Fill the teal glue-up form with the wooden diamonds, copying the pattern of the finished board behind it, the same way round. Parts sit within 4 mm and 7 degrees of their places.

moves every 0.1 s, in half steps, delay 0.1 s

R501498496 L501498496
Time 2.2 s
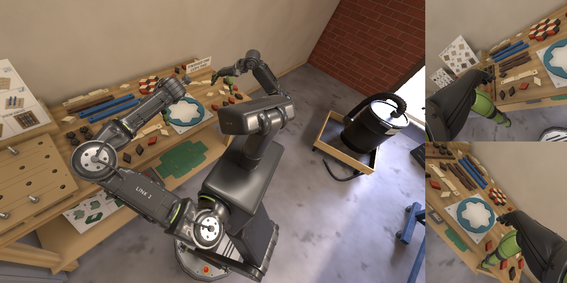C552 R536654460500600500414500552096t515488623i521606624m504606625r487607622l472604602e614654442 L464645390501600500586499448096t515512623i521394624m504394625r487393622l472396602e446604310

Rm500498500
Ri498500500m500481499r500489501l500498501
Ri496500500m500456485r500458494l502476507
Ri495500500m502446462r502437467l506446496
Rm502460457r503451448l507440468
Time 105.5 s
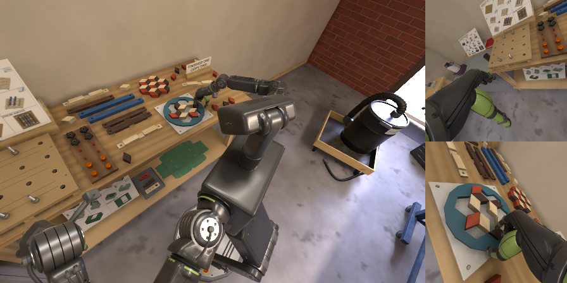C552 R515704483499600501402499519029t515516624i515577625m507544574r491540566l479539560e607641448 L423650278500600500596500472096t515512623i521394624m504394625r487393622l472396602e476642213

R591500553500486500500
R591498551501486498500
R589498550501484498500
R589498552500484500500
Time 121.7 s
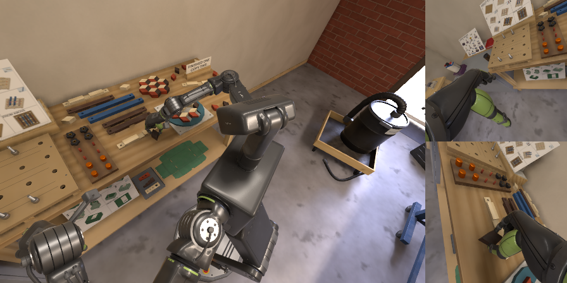C552 R456701418500600500400500507018t515524624i515568625m507545563r490542557l478541552e547637454 L423650277500600500596500472096t515512623i521394624m504394625r487393622l472396602e476642213

R578498580500512500500e597498519 Le500500500
R578500580498512499500e597500513
R578502580499512498500
R576496581501510498500
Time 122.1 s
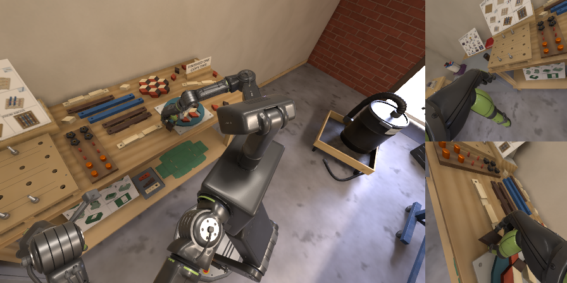C552 R471702434500600499401500515018t515524624i515568625m507545563r490542556l478542551e563637457 L423650277500600500596500472096t515512623i521394624m504394625r487393622l472396602e477642213

R578500580500510500500
R576498580500512500500
R568498571501512498500
R555498559500512500500
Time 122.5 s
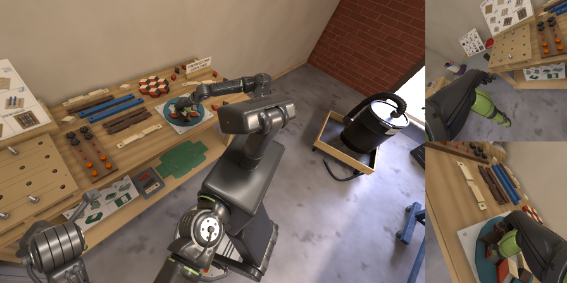C552 R487701451500600500403500523018t515524624i515568625m507545563r489542556l478542551e583638456 L423650278500600500596500472096t515512623i521394624m504394625r487393622l472396602e477642213

R542498542500510500500
R527498527500508500500
R512498514
hold
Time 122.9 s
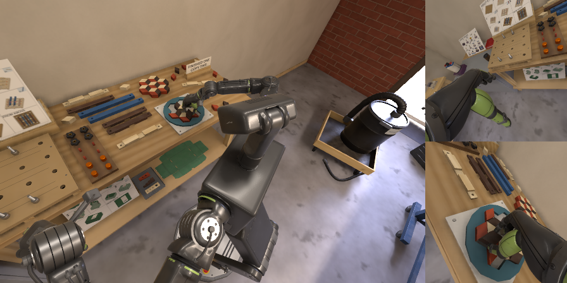C552 R494701459500600500405500530018t515524624i515568625m507545563r489542556l478542551e593639454 L423650278500600500596500472096t515512623i521394624m504394625r487393622l472396602e477642213

hold
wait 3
R501500498
hold
hold
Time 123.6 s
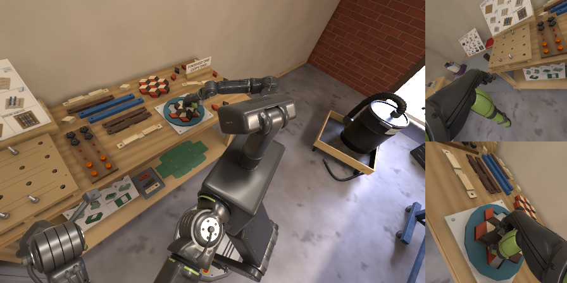C552 R494702459500600500405500530018t515524624i515568625m507545563r489542556l478542551e593639454 L423650278500600500596500472096t515512623i521394624m504394625r487393622l472396602e477642213

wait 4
R501500498501498498500
R499502498501498496500
R500508500501498496500
R500512500
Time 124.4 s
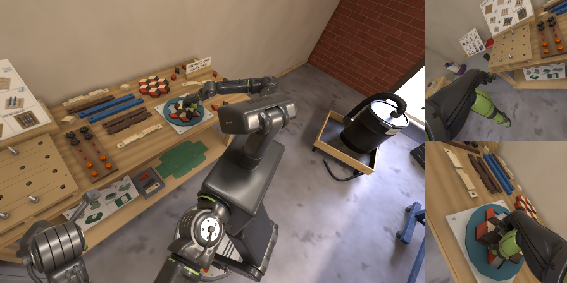C552 R494702459501600500404501529018t515524624i515568625m507545563r489542556l478542551e592639454 L423650278500600500596500472096t515512623i521394624m504394625r487393622l472396602e477642213

R500514500
R500514500
R500512500
R502508501
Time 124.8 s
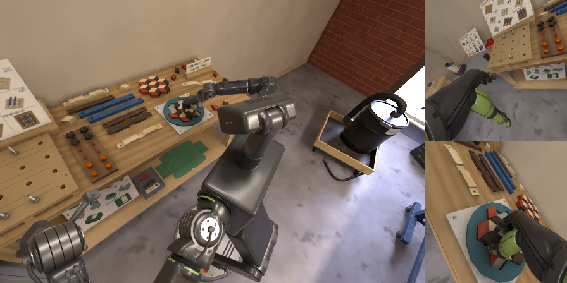C552 R494705459502600500404502529018t515524624i515568625m507545563r489542556l478542551e591640454 L423650278500600500596500472096t515512623i521394624m504394625r487393622l472396602e477642213

R502504501
hold
hold
hold
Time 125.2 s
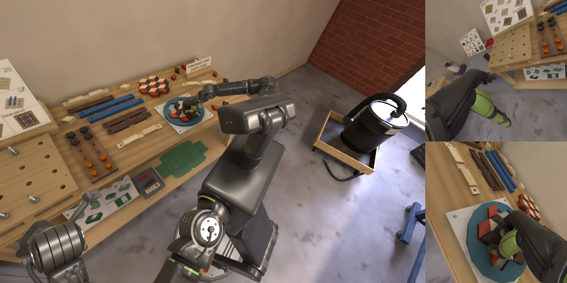C552 R494707459502600500404502529018t515524624i515568625m507545563r489542556l478542551e591640454 L423650278500600500596500472096t515512623i521394624m504394625r487393622l472396602e477642213

Rt500507499i501493499
Rt500501500i500499500
Rt500498500i500502500
Rt500496500i500504500
Rt500494500i500506500m500499503r500499502l500499501
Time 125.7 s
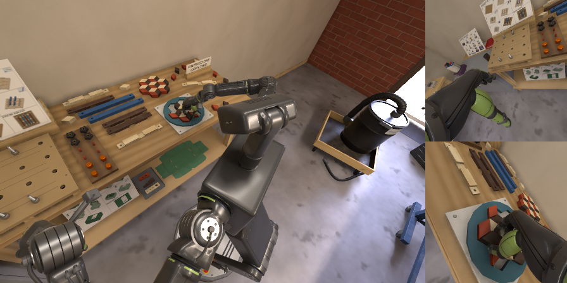C552 R494707459502600500404502529021t515522624i515570626m507545563r489542556l478542551e591640454 L423650278500600500596500472096t515512623i521394624m504394625r487393622l472396602e477642213

Rt500496500m500499507r501497503l501498505
Rm500499508r500499506l500499503
Rm500500506r500499504l501499505
Rm500500505l501499504
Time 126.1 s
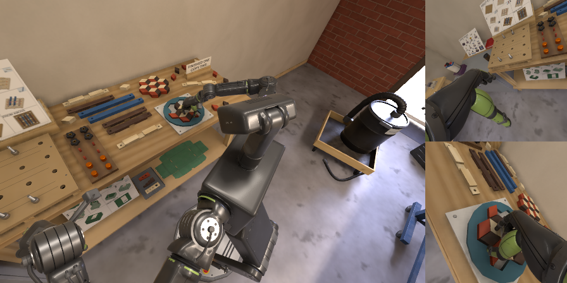C552 R494707459502600500404502529027t515518624i515575626m507543571r490540561l478540555e591640454 L423650278500600500596500472096t515512623i521394624m504394625r487393622l472396602e477642213

Rr500500502
Rr500500502l500499502
Rr500500502
Rr500500502l500500501
R500492500t500499500i500502500r500500502e504510499 Le493510502
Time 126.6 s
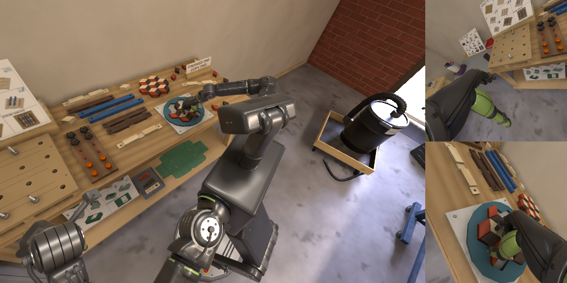C552 R494707459502600500404502529027t515518624i515575626m507543574r490540564l478539559e591640454 L423650278500600500596500472096t515512623i521394624m504394625r487393622l472396602e477642213

R500478500
R502456499
R500430500t500499500
R500438500
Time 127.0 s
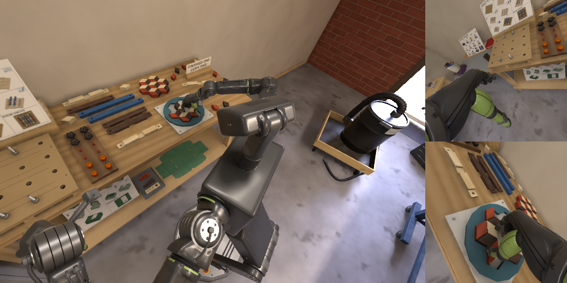C552 R494700459502600500404502529029t515517624i515577626m507543574r490540566l478539559e592641454 L423650278500600500596500472096t515512623i521394624m504394625r487393622l472396602e476643214

R501468498
hold
hold
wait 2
B500500498
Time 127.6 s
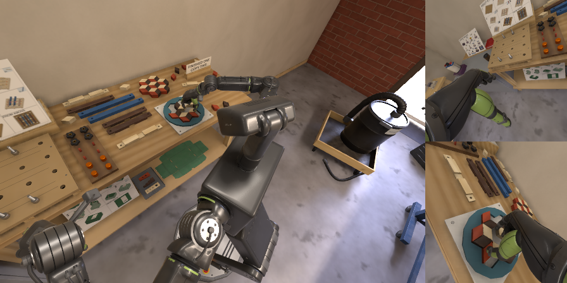C552 R494694459502600500404502529029t515516624i515577626m507543574r490540566l478539559e593639454 L423650278500600500596500472096t515512623i521394624m504394625r487393622l472396602e476643214

B502500492
B504499483
B506498473
B508497464
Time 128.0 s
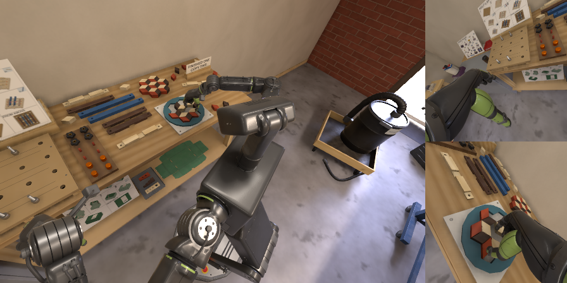C552 R499694462502600501406502533029t515516624i515577626m507543574r490540566l478539559e598639453 L420650284500600500595500467096t515512623i521394624m504394625r487393622l472396602e470643218

B510497456
B512496449
B513496442
B515496435
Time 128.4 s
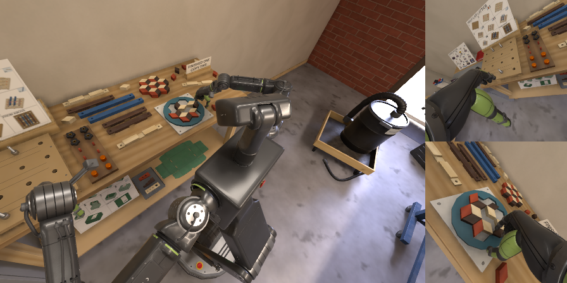C552 R517694473502600500412502547029t515516624i515577626m507543574r490540566l478539559e613639448 L412650308500600500589500454096t515512623i521394624m504394625r487393622l472396602e451643235

B516495429
B517494426
B517494423
B518494420
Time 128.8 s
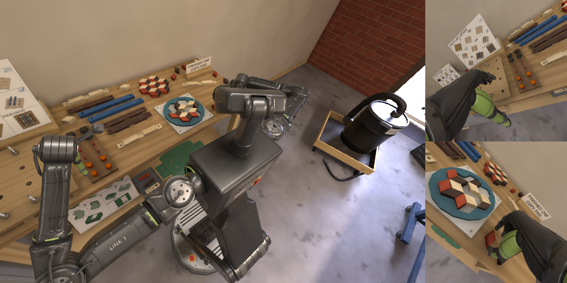C552 R545694482502600500424502565029t515516624i515577626m507543574r490540566l478539559e633639437 L406650345500600500576500435096t515512623i521394624m504394625r487393622l472396602e429643265

B518494418
B518493417
B518493419
B518494420
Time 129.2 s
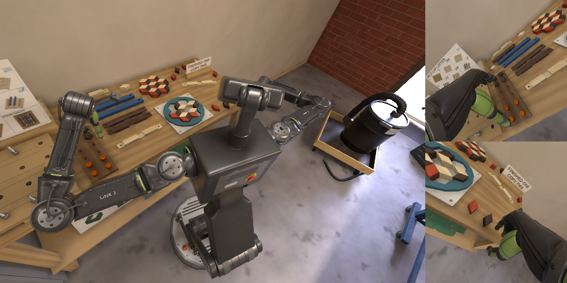C552 R579694485502600499442502582029t515516624i515577626m507543574r490540566l478539559e653639419 L410650386500600500558500418096t515512623i521394624m504394625r487393622l472396602e413643303

B517495422
B516495427
B515495432
B514495437
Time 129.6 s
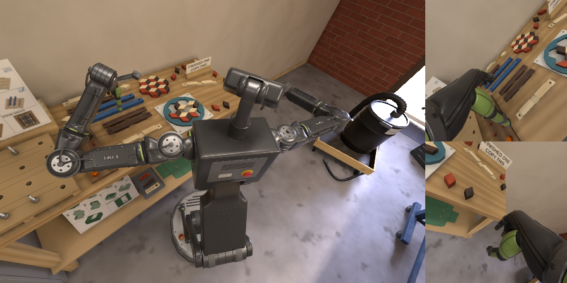C552 R608694480502600499462502592029t515516624i515577626m507543574r490540566l478539559e667639400 L423650421500600500538500408096t515512623i521394624m504394625r487393622l472396602e406643340

B513496444
B512497451
B509497459
B507497467
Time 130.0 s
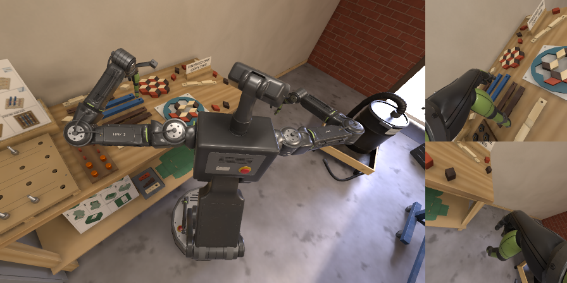C552 R628694474501600498476502597029t515516624i515577626m507543574r490540566l478539559e673639385 L435650444500600500524500403096t515512623i521394624m504394625r487393622l472396602e407643365

B505498476
B504499485
B502500493
hold
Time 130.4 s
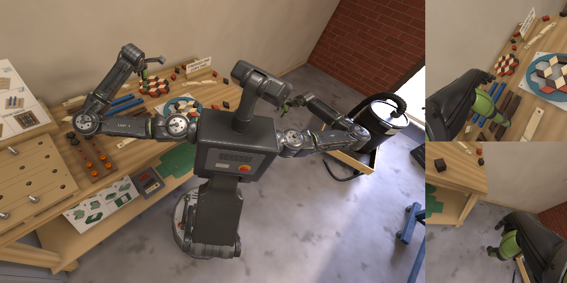C552 R635694470501600498481502598029t515516624i515577626m507543574r490540566l478539559e675639380 L441650450500600500519500402096t515512623i521394624m504394625r487393622l472396602e408643374

hold
hold
hold
hold
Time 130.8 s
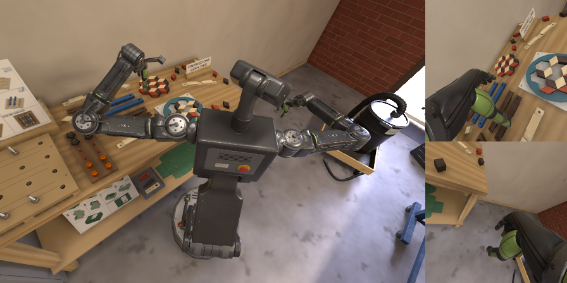C552 R634694470501600498481502598029t515516624i515577626m507543574r490540566l478539559e675639380 L440650450500600500519500402096t515512623i521394624m504394625r487393622l472396602e408643374

hold
Lm500501500
Li498500500m500515500r500508501l500501501
Li496500500m500547485r500538496l502520507
Li495500500m501554465r502562471l505552498
Lm502540454r502552451l507562471
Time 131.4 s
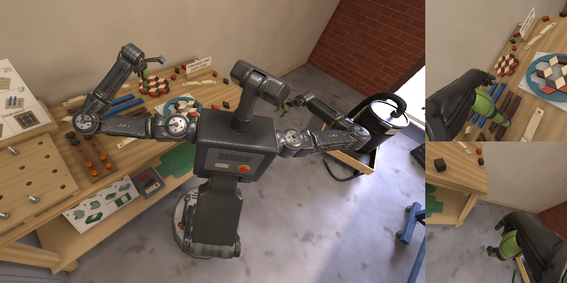C552 R634694470501600498481502598029t515516624i515577626m507543574r490540566l478539559e675639380 L440650450500600500519500402085t515512623i518395624m504429618r487421621l473410608e408643374

Li498500500m502516466r503524452l505539452
Ll502512464
Lm501501495l500499484
hold
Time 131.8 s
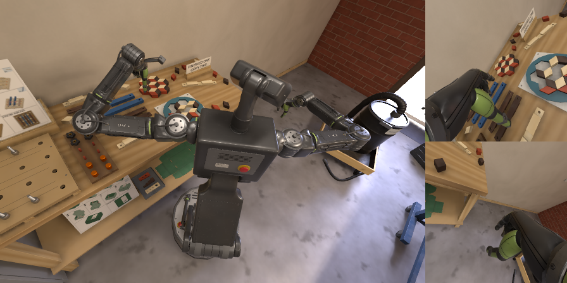C552 R634694470501600498481502598029t515516624i515577626m507543574r490540566l478539559e675639380 L440650450500600500519500402071t515512623i515395624m506456576r490460569l479462565e408643374

R504488493500504500500 L506504502500502500500t500489501i500511501m500500499r500500499l500499497
R510468482500510500500 L517512507500504500500
R519448464502516501500 L534520512500508500500t500486501i500514501
R529436444502522501500 L552526520500510500500t500488500i500513500
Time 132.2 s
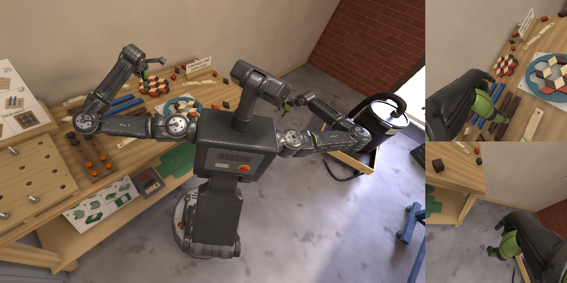C552 R635691469501600498485502599029t515516624i515577626m507543574r490540566l478539559e675639378 L442652451500600500518500402058t515503624i515404625m506456575r490460566l478461560e408643374

R537426434499526502500 L569528527500510500500t500487500i500513500
R537420432499528502500 L582530533500512500500t500488500i500511500
R537418434499526502500 L588534539500512500500t500491500i500507500m500500499r500500499
R537418434500526500500 L588538539502512501500t500498500i500503500m500501500r499500500
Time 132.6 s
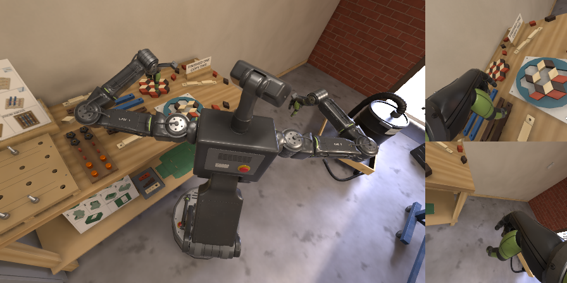C552 R643676456500600500503500600029t515516624i515577626m507543574r490540566l478539559e676640364 L456658457500600499510499400035t515488624i515420625m506456574r490460566l478461560e408639383

R535420431500526500500 L588540539502512499500t500502500i500501500r500500501
R535424431499526502500 L587540537501510498500t501489498i501513498m500500499r500500499l501500499
R531430440498524501500 L587542537501510498500t500498500i499500500m500499500r501500500l501500500e531482583
R523440457498520499500 L585544538500512500500i499496500r500501500e538484582
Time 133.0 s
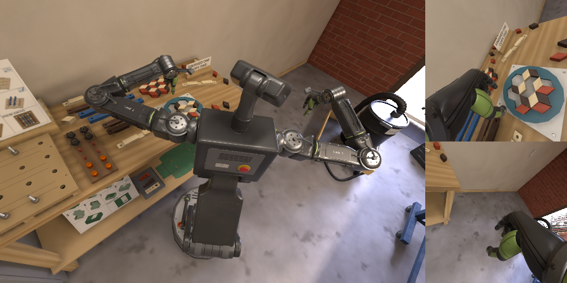C552 R652657440500600501525499597029t515516624i515577626m507543574r490540566l478539559e675643353 L477668466500600500500500400022t516480624i516430625m506457574r490460566l479461559e414634404

R514458475500514500500 L585542538500512500500i499493501m500500501r500500501e542490582
R505480491 L585544538501512498500e547496579
L585546536502512499500
L583546536502510501500
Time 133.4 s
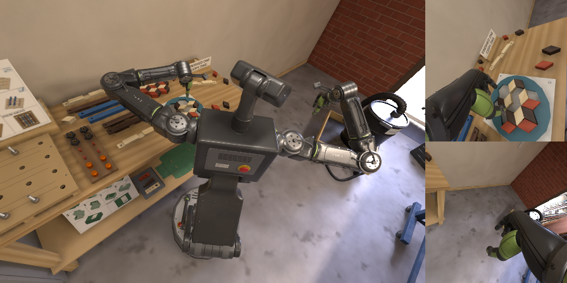C552 R654650435500600501533499594029t515516624i515577626m507543574r490540566l478539559e675643354 L496678475500600499491499400029t515484625i515423626m506456575r490460566l479461560e424633422

L583544536500510500500
R499498498 L583542536501512498500
L583542536502512499500
L583542536502512499500
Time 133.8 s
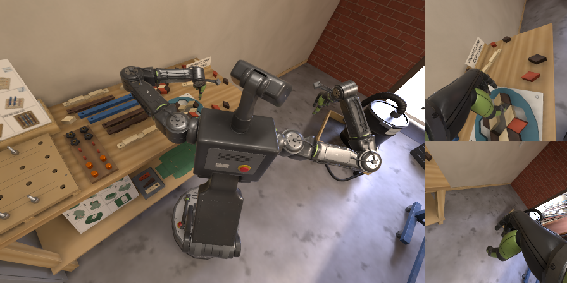C552 R655651435500600500533500594029t515516624i515577626m507543574r490540566l478539559e675643354 L515688483500600499483499401029t515484625i515423626m506456575r490460566l479461560e439636437

L583540536501512498500e573514549
L583540536500510500500
L585536536502510501500
L585534536502512499500
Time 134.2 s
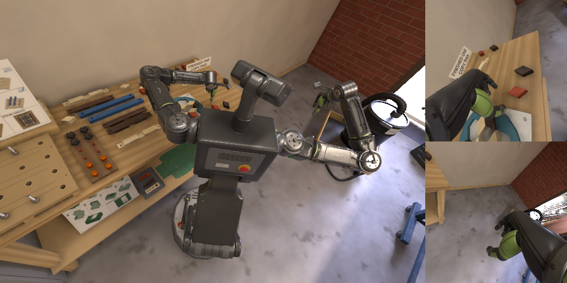C552 R655651435500600500533500594029t515516624i515577626m507543574r490540566l478539559e675643354 L531696490500600499476499403029t515484625i515423626m506456575r490460566l479461560e451639445

L581530535501512498500
L570528532501510498500
L555524525502510499500e557514513
Re499504504 L537520517502508499500e541508508
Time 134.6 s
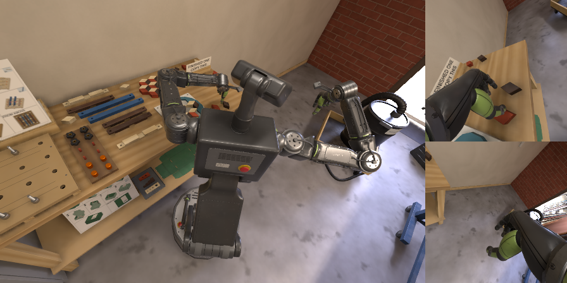C552 R655651435500600500533500594029t515516624i515577626m507543574r490540566l478539559e675643353 L551705498500600499467499406029t515484625i515423626m506456575r490460566l479461560e471645452

L520514510502506501500
L506508502
hold
L496496499501500498500
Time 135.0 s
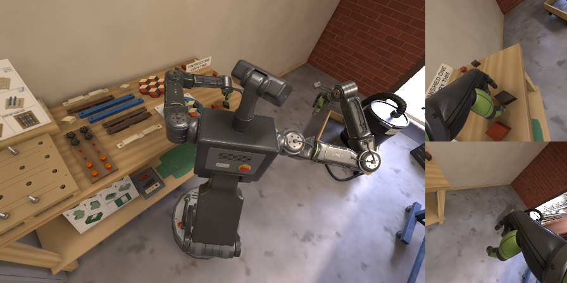C552 R655651435500600500533500594029t515516624i515577626m507543574r490540566l478539559e675644354 L555707500499600500463500407029t515484625i515423626m506456575r490460566l479461560e474646452

L496498499
hold
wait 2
R497498497 L494498498
hold
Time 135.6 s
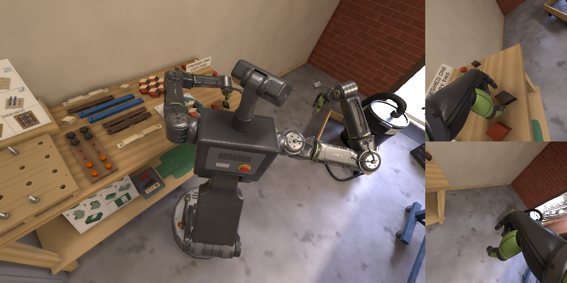C552 R655651435500600500533500594029t515516624i515577626m507543574r490540566l478539559e675644354 L555707501500600500463500407029t515484625i515423626m506456575r490460566l479461560e473646452

R494496498
hold
hold
R499498498
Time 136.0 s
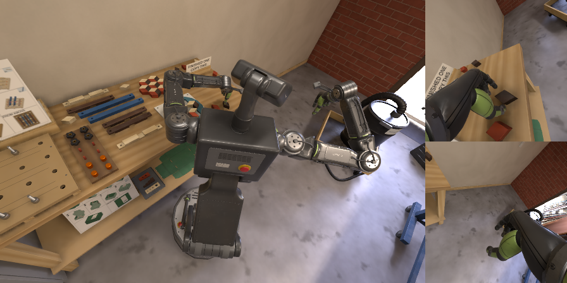C552 R654651435500600500533500594029t515516624i515577626m507543574r490540566l478539559e675644354 L554707501500600500463500407029t515484625i515423626m506456575r490460566l479461560e473646452

hold
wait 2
L500516500
L502534501t500498500i500501500
L502536501t500493499i501505499m500500499r500500499l500500499
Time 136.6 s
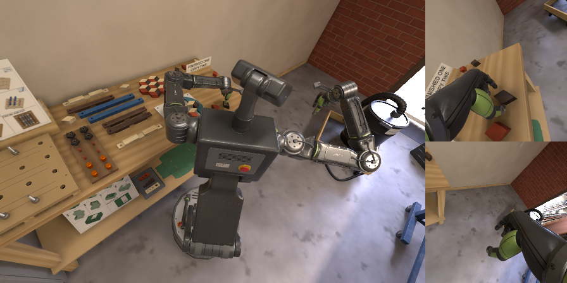C552 R654651435500600500533500594029t515516624i515577626m507543574r490540566l478539559e675644354 L555711501500600500463500407029t515483625i515423626m506456575r490460566l479461560e474648452

L500528500t500494500i500505500m499500500l500501500
L498516499t500495500i500505500
L496508499t500497500i500504500
Lt500496500i500505500r500500501
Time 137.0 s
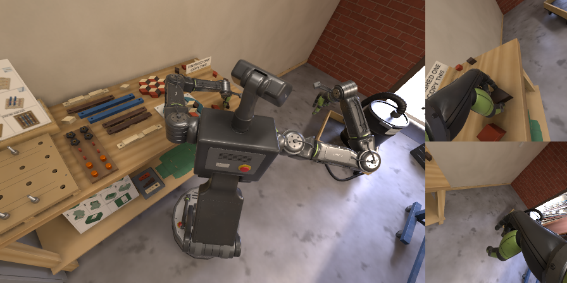C552 R654651435500600500533500594029t515516624i515577626m507543574r490540566l478539559e675644354 L555715501500600500463500407020t515477624i515428625m506457574r490460566l479461560e475651452

Li500505500m501500500
Lt500499500i500501500
Lt500495499i500506499m500500499r500500499l500499499
L499496498t500490497i501511497m500500497r500500497l501500497
L499484498t501488497i502512497l501500497
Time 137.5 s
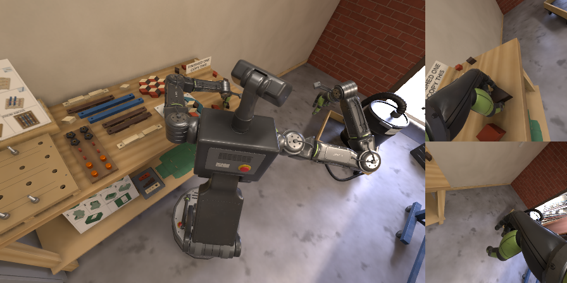C552 R654651435500600500533500594029t515516624i515577626m507543574r490540566l478539559e675644354 L555716501500600500463500407017t515476624i515430626m506457574r490460566l479461559e475651452

L497470497t501487497i502513497m500500497r500500497l501500497
L489454495500504500500m500500497r500500497l500500497
L480442492500508500500m500500497r500500497e475462499
L459444483500512500500t501487497m500500497r500500497l500500498
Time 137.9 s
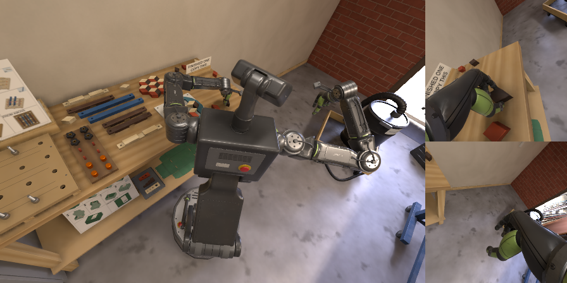C552 R654651435500600500533500594029t515516624i515577626m507543574r490540566l478539559e675644354 L554709501500600500462500408016t515475624i516431625m506456569r491460562l479461555e473648452

L439456475500516500500m500500497r500500497l500499498
L418476469500516500500
L403492462500516500500m500500497r499499498l500499498
L395498460498518499500
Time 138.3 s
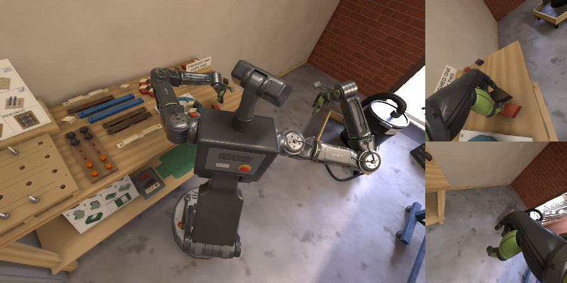C552 R654651435500600500533500594029t515516624i515577626m507543574r490540566l478539559e675644354 L537702494500600501450500413016t515475624i516431625m506456566r490460558l479460552e453643446

L395498460498518499500e404490444
L397498460500518500500m500499498r500499499l500499499
L400498459500516500500
L398500459498516499500
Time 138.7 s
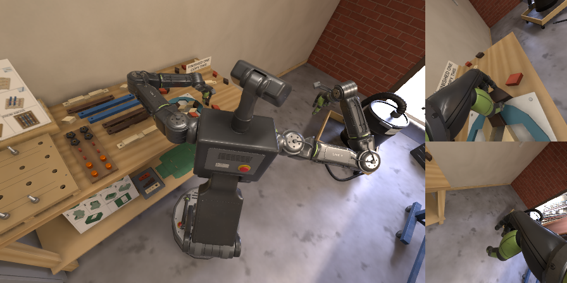C552 R654651435500600500533500594029t515516624i515577626m507543574r490540566l478539559e675644354 L515701486500600501439501420016t515475624i516431625m506456563r490459557l478459551e432641431

L399500461498518501500r500498499l500499500
L408500466499518502500
L425500471500516500500
L446506477500514500500
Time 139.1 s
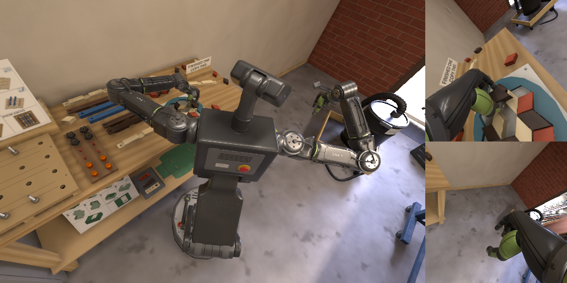C552 R654650435500600500533500594029t515516624i515577626m507543574r490540566l478539559e675644354 L497701479500600500431500428017t515475624i516431625m506455563r490457556l478458551e421642418

L465510485500512500500
L481508492
hold
L500498500
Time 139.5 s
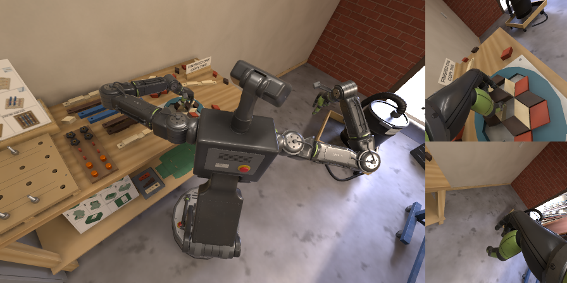C552 R654650435500600500533500594029t515516624i515577626m507543574r490540566l478539559e675644354 L491703476500600500426501432017t515475624i516431625m506455563r490457556l478458551e417642411

hold
hold
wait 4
L499506502
L499514504500498500500
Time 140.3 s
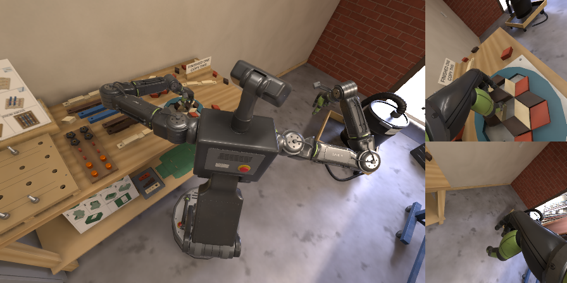C552 R654650435500600500533500594029t515516624i515577626m507543574r490540566l478539559e675644354 L491703476500600500426500432017t515475624i516431625m506455563r490457556l478458551e417642411

L499518502e501498504
L498518499
L498522499
L499530498t502487497
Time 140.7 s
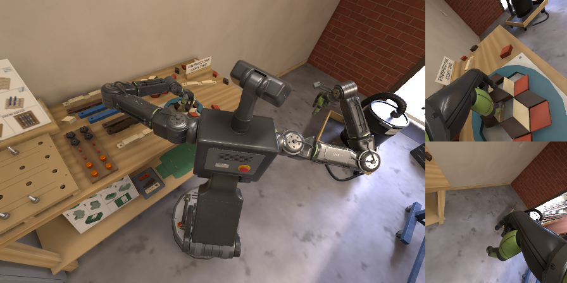C552 R654651435500600500533500594029t515516624i515577626m507543574r490540566l478539559e675644354 L491707477500600500427500432017t515475624i516431625m506455563r490457556l478458551e418643412

L499526498
L501518498
L501508498
hold
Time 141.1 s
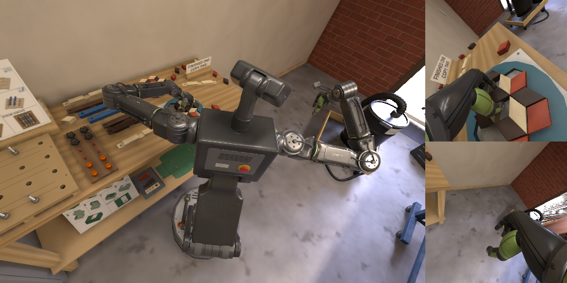C552 R654650435500600500533500594029t515516624i515577626m507543574r490540566l478539559e675644354 L491713477500600500427500432017t516475624i516431625m506455563r490457556l478458551e418644413

hold
L498500499t501493499i501506499
Lt500501500i500501500
Lt500502500i500498500
Lt500504500i500496500
Lt500507500i500493500m500501503r500501502l500501501
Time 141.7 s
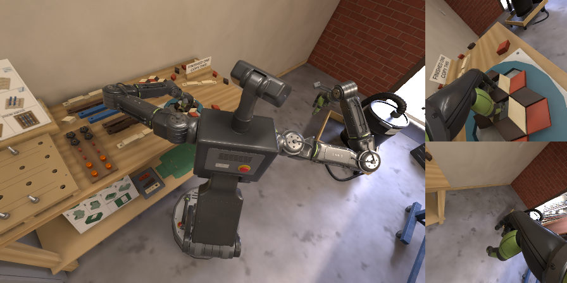C552 R654651435500600500533500594029t515516624i515577626m507543574r490540566l478539559e675644354 L491713477500600500427500432020t516478624i516428625m506455563r490457556l478458551e418644413

Lm500501506r500501504l501502505
Lm500500506l500501503
Lt499501500m500500506r500502506l501501505
Lm500500506r500501505l501501504
